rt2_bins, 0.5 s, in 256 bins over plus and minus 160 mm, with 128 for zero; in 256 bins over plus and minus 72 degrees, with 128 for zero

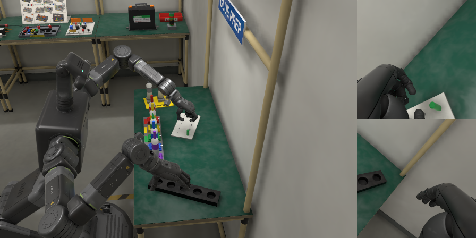R 451 -368 1022, 0 0 -100, 100 9 0, 96, tips 15 -12 123, 21 106 124, 4 106 125, -13 107 122, -28 104 102. L 589 224 848, 1 1 -100, -97 25 -1, 15, tips 17 -26 107, 17 -68 108, 6 -44 74, -10 -40 66, -22 -39 60. Base. Camera 401 -1154 1898, 8 80 -60, 99 -10 0

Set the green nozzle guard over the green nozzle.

0 128 128 128 128 128 128 0 128 128 128 128 128 128 128 128 128 128 128 128 128 128 128 132 126 102 128 129 128 215 128 128 128 128 128 128 128 128 128 128 128 128 128 128 128 128 128 128
